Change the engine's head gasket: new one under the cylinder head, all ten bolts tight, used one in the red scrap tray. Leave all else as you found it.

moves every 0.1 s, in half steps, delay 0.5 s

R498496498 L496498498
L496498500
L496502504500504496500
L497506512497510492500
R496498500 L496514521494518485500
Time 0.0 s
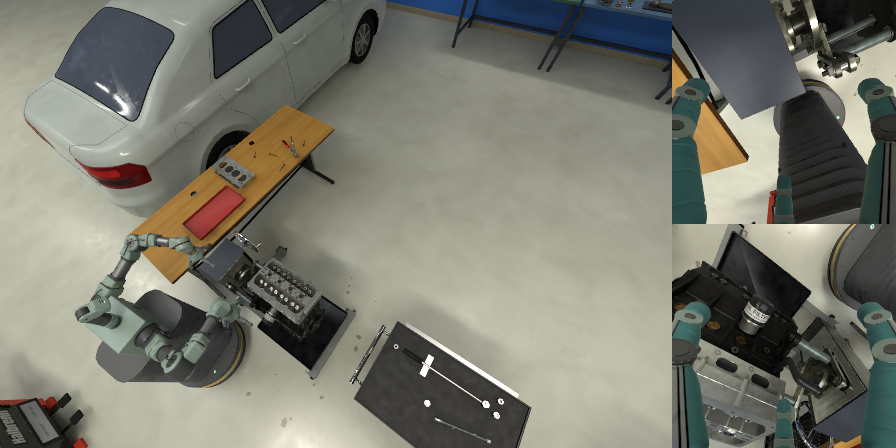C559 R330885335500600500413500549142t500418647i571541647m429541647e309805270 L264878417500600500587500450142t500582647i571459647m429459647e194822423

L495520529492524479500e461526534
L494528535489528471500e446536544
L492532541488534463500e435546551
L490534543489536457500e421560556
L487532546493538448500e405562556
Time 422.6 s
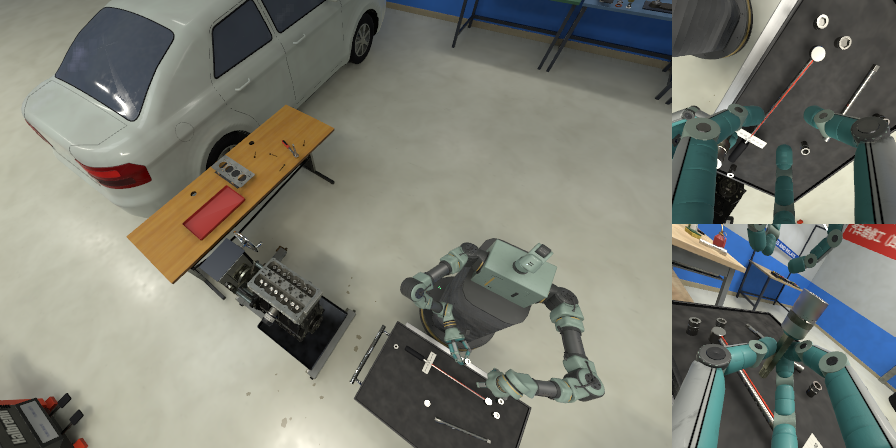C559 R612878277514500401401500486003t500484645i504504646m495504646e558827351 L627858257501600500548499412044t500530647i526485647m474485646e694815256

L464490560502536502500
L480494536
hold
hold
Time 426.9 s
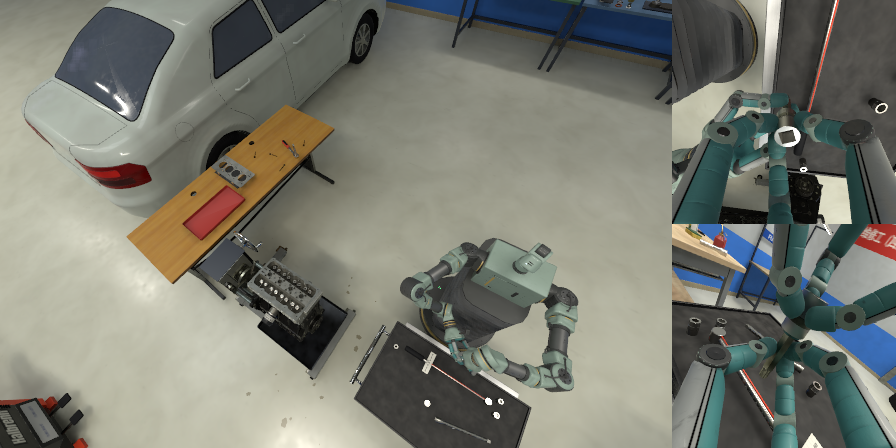C559 R612877277514500401401500486003t500484645i504504646m495504646e558826351 L613865277501600502505502400015t500520646i512493645m495488643e679823260

Rt500499500i501501500m499501500
Rt500498500i502501500m498501500 Lt501466478i466520468m524529473
Rt500497499i502500499m498501499
Rt500492500i509504499m490505499
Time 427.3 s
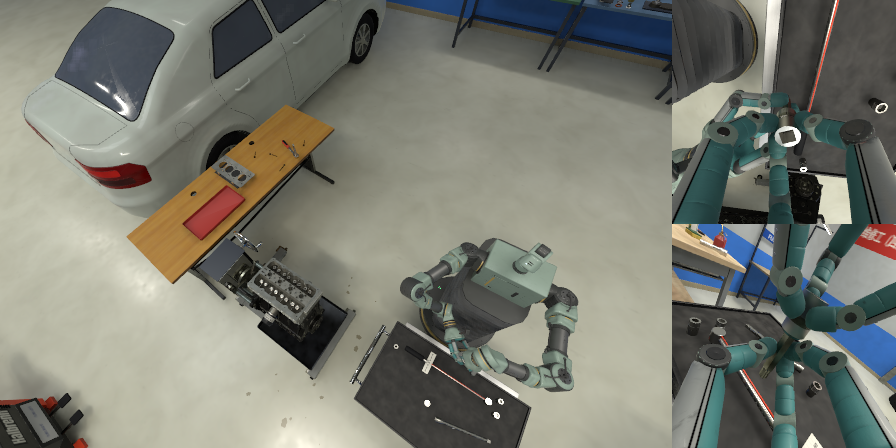C559 R612877277514500401401500486003t500484645i504504646m495504646e558826351 L613864277501600502505502400015t500520646i512493645m494489644e679823260

Rt500481500i521510499m482509500 Lt501465477i468520469m525528472
Rt500476501i527514500m476513501
Rt500473501i527515500m474514501 Lt501465477i469519470m525528472
Rt500474501i525514500m474514500
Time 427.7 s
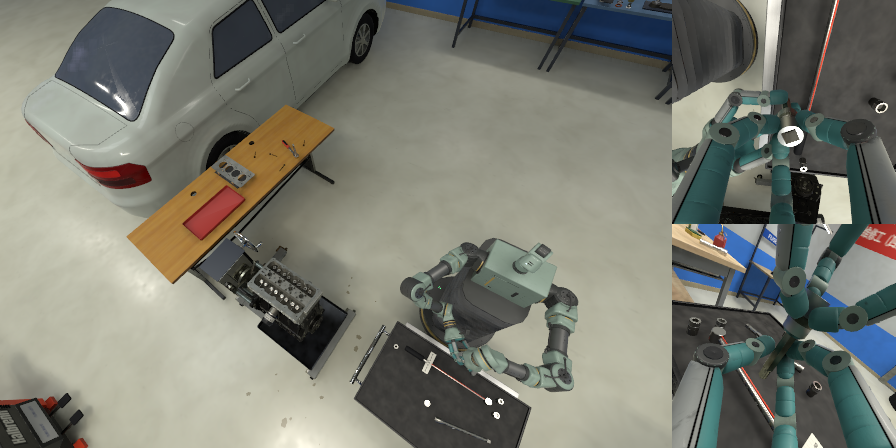C559 R612878277514500401401500486010t500481646i507507647m492506647e558827351 L613864277501600502505502400014t500521646i510494645m492491644e679823260

Rt500475500i524513500m474514499 Lt501464477i470519472m525528473
Rt500472499i530516498m475514499
Rt500480499i535519495m476514499
Rt500489500i530516493m483510500 Li471520473m525529472
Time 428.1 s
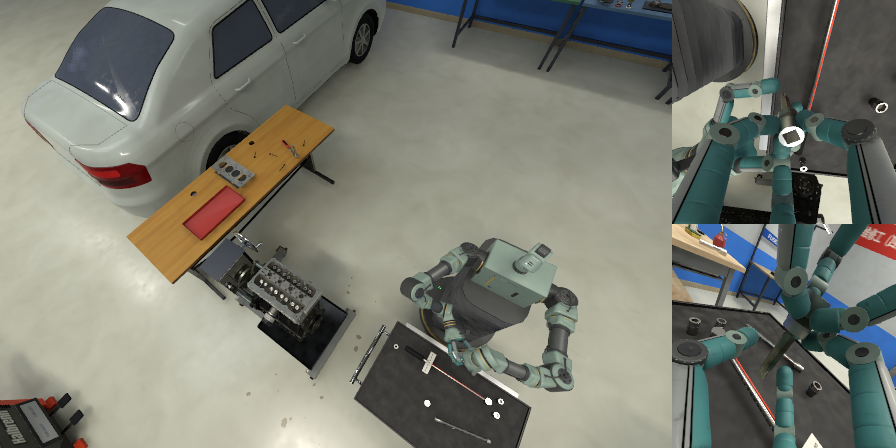C559 R612878277514500401401500486054t500459646i528517647m473516647e558827351 L613864277501600503505503400014t500522646i509494644m491492644e679823260

Rt500496500i520510493
Ri508503496 Lt501464476i473520474
Ri501499500
Ri497496502 Li475520476
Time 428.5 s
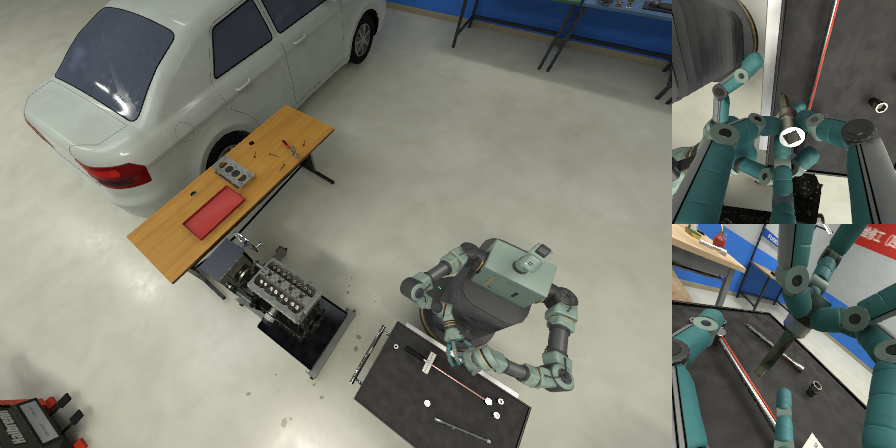C559 R612878277514500401401500486125t500425647i559535647m442533647e558827351 L613864277501600503505503400014t500522647i509494644m490492645e679823260

Rt500501500i495495504
Ri493494504
Ri493495504 Li476521477
Ri493494504
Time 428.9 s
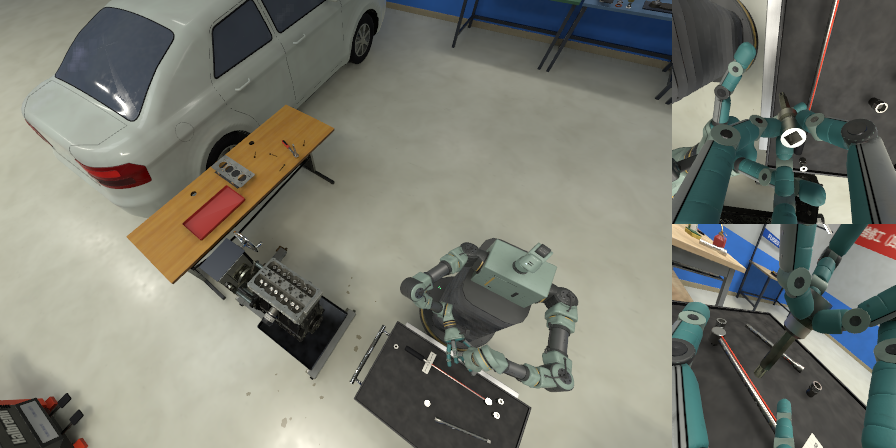C559 R612878277514500401401500486142t500417647i584549640m429541647e558827351 L613864277501600503505503400014t500522647i507494644m488494645e679823260

R503498508i494495503e495506507 L502488502
R502498522i494495503e482518524 L502470502
R500498534i494495502e474528539 L502454502i477521478m526528473
R496498541e471532547 L502446502
R498498534i500501500e476528541 L519454488496506502500
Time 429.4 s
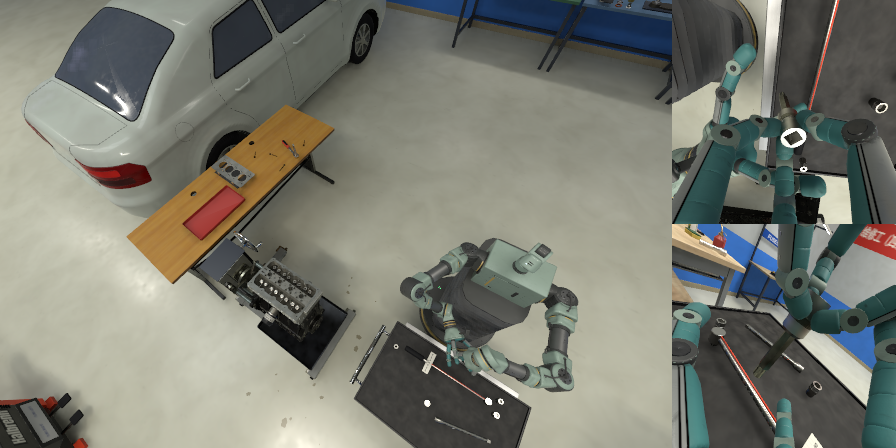C559 R612877277514500401401500486142t500418647i576544644m429541647e558827351 L613864277501600503505502400014t500522647i507494644m488494645e679823260

R500498522 L550464463490516505500t500463475i478521479
L582476437485526508500
R504496500i501501500 L599480423481530508500
L600484421479532508500i479521479e606508457
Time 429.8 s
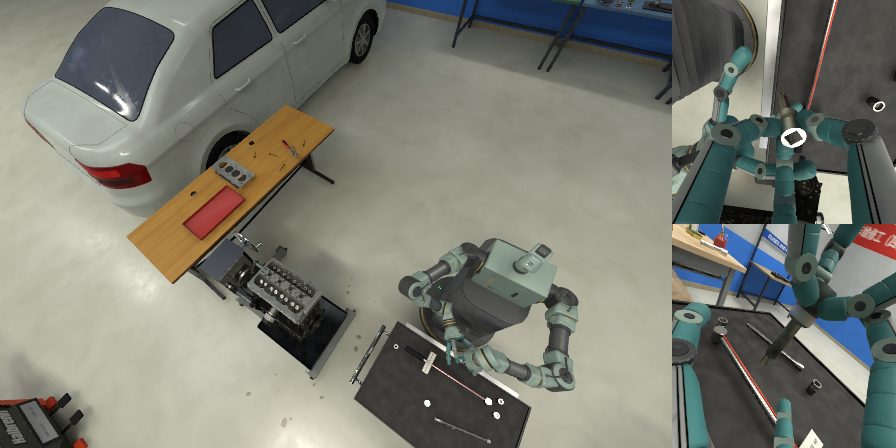C559 R612878280514500401401500486142t500418647i570539647m429541647e556829355 L613861277501600503505503400014t500522647i507494644m488494645e679820261

L599484423479534508500e605510463
L578486440483528508500i480522480e590510473
L549490465
hold
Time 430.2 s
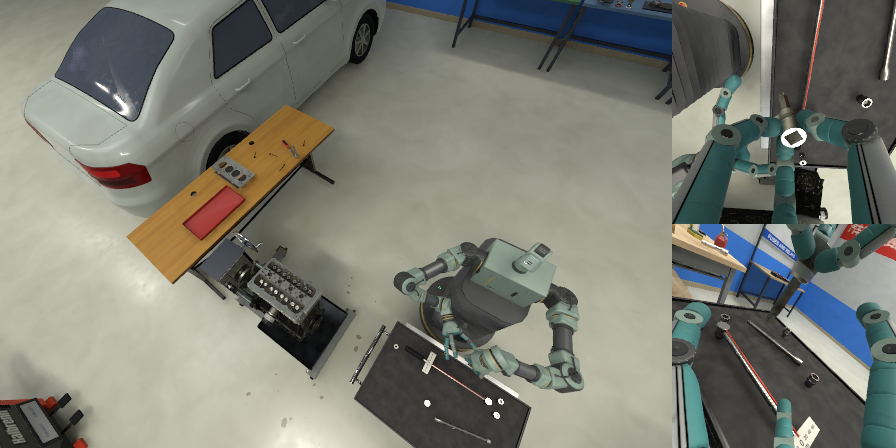C559 R611878284514500401401500486142t500418647i570540647m429541647e553833360 L619855272498600498497498400014t500522647i507494644m488494645e686816258

hold
Lt500462474i481522480m526527474
hold
hold
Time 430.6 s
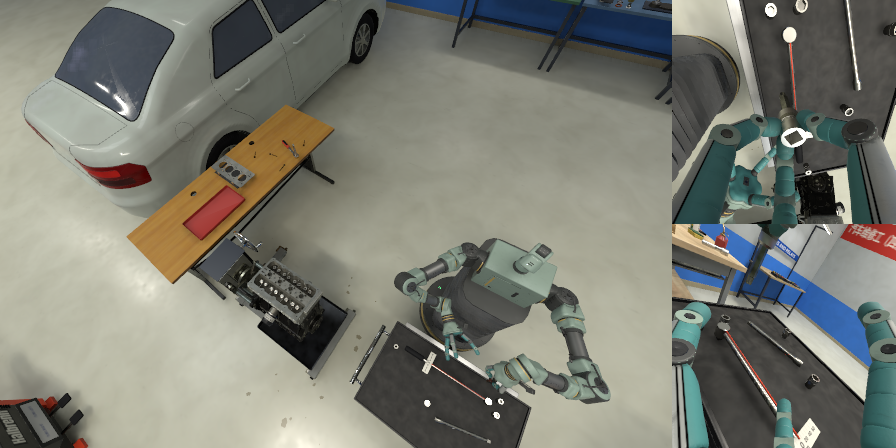C559 R611878284514500401401500486142t500418647i571541647m429541647e553832360 L637852257491599486477484404014t500522647i508495644m488494645e707818251

Li482522481
R504498502
L502496502
hold
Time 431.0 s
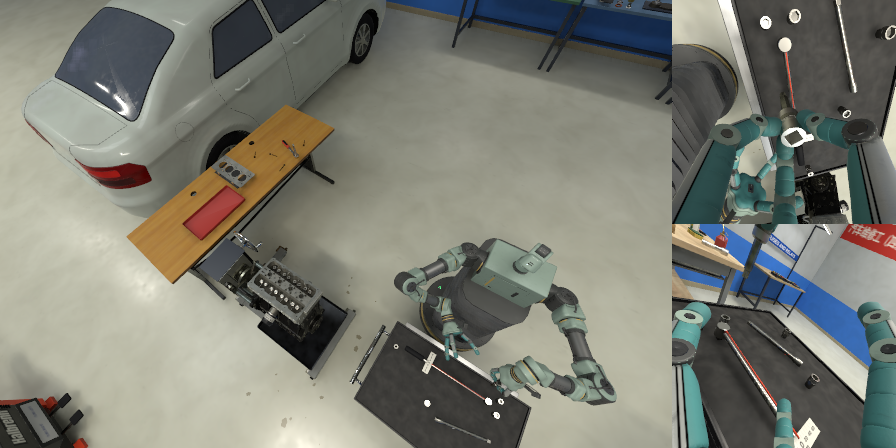C559 R611878284514500401401500486142t500418647i571541647m429541647e553832360 L637852256490599486477484404014t500522647i508495644m488494645e708818251

Li483523482
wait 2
R502492502e502494498 L502492502e496498498
R502478502e502480498 L502478502e496486498
R502460502e502462498 L502460502t499462473i484524482m525526475e496468500
R502448502e500452500 L502448504e496456500
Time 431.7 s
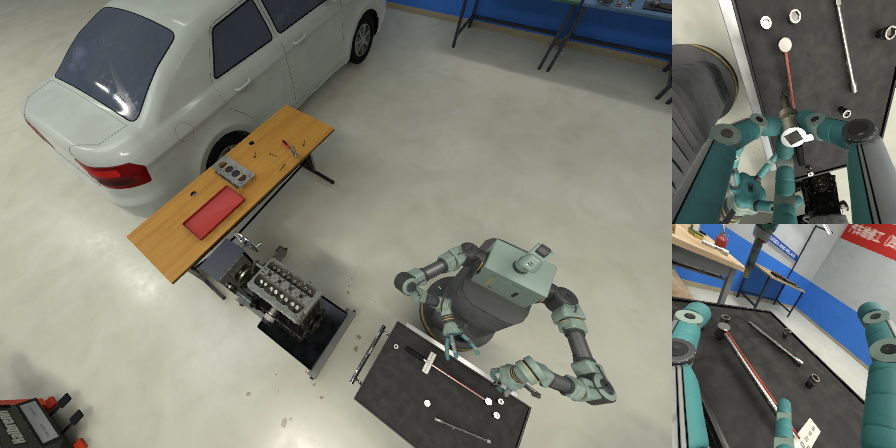C559 R611878284514500401401500486142t500418647i571541647m429541647e553833360 L638852256490599486477484404014t500522647i508495644m488494645e708818251

R502448502e500450498 L502448504e496454500
R502458502e500460498 L502458502e496464498
hold
hold
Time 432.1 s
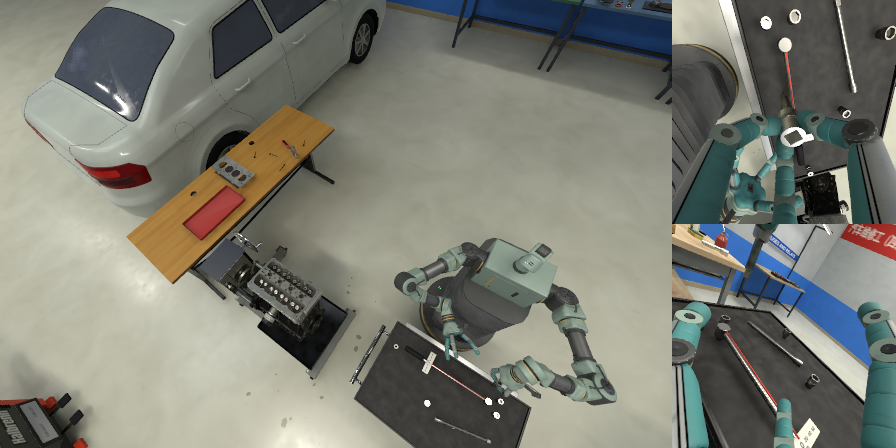C559 R611877284514500401401500486142t500418647i571541647m429541647e553832360 L638851256491599486477484404014t500522647i508495644m488494645e708817251

hold
hold
L502494504
hold
